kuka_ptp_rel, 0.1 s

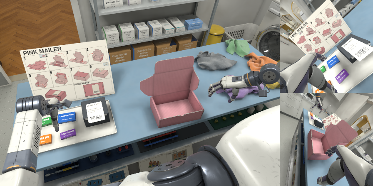R joints 24 75 -44 119 85 -36 -23, 450 -247 140, 10 14 -99, 60 78 17, 80, tips 15 -1 124, 23 95 125, 6 95 125, -10 40 66, -21 39 59. L joints 31 66 -32 85 71 -54 -1, 577 482 141, -2 0 -100, -99 14 2, 96, tips 15 12 123, 24 -105 124, 6 -106 125, -10 -40 66, -21 -39 59. Torso joints 821. Base. Camera -1 325 833, 64 -23 -74, -33 -94 1

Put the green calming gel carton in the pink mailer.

L: PTP_REL {A1 1.34, A2 -0.59, A3 0.57, A4 -4.79, A5 0.34, A6 -0.06, A7 -1.59}
